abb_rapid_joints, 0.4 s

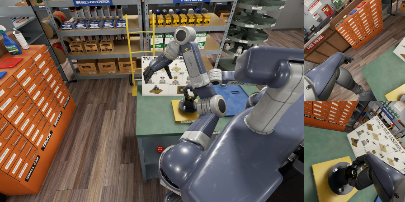R joints 69 93 -90 118 66 -62 47, 461 -232 141, -1 -1 -100, 99 14 -1, 33, tips 15 23 124, 25 70 125, 4 71 125, -10 42 56, -22 42 51. L joints -63 96 39 65 -99 -114 43, 484 5 375, 2 -10 -99, -56 -82 7, 96, tips 15 12 123, 21 -106 124, 4 -106 125, -13 -107 122, -28 -104 102. Torso joints 582. Base. Camera -30 370 813, 61 -39 -69, -55 -84 -2
T_ROB_R: MoveAbsJ [69.4,92.7,-89.7,118.1,66.1,-62.4,47.4], vmax, fine, tool0;
T_ROB_R: g_MoveTo 32.8;
T_ROB_R: Set_thumb [15.1,22.8,124.2];
T_ROB_R: Set_index [25.3,69.6,125.1];
T_ROB_R: Set_middle [3.9,71.5,124.9];
T_ROB_R: Set_ring [-10.4,42.4,56.2];
T_ROB_R: Set_little [-22.1,41.8,50.7];
T_ROB_L: MoveAbsJ [-62.8,96.5,39.0,65.0,-98.6,-114.1,43.4], vmax, fine, tool0;
T_ROB_L: g_MoveTo 96.0;
T_ROB_L: Set_thumb [15.0,12.0,123.1];
T_ROB_L: Set_index [21.1,-105.6,124.2];
T_ROB_L: Set_middle [4.0,-106.2,125.3];
T_ROB_L: Set_ring [-12.6,-106.9,121.5];
T_ROB_L: Set_little [-28.2,-104.4,102.2];
Set_torso [581.9];
Set_base [0.0,0.0,0.0];

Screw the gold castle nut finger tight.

T_ROB_R: MoveAbsJ [72.7,88.6,-87.0,106.9,95.8,-56.6,-10.9], vmax, fine, tool0;
T_ROB_R: g_MoveTo 39.7;
T_ROB_R: Set_thumb [15.1,18.8,124.3];
T_ROB_R: Set_index [23.6,74.0,125.1];
T_ROB_R: Set_middle [5.5,73.6,124.9];
T_ROB_R: Set_ring [-10.5,40.7,61.8];
T_ROB_R: Set_little [-20.9,39.9,57.3];
T_ROB_L: MoveAbsJ [-62.7,96.8,38.9,64.7,-98.6,-114.2,43.4], vmax, fine, tool0;
Set_torso [579.8];
Set_base [0.0,-0.1,0.0];
